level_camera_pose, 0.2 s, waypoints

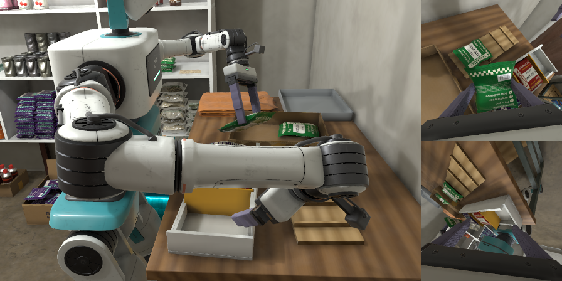R 90 383 592, -26 63 74, -74 36 -57, 121. L 110 396 1041, 17 87 -47, -54 -31 -78, 100. Base. Camera 560, -1 40 91, 100 3 0
R522596398474563574426536443121 L528599510517587453446469422100 B500500500

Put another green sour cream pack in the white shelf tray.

R518595403470545584415529455123 L523597494523574437433465434098
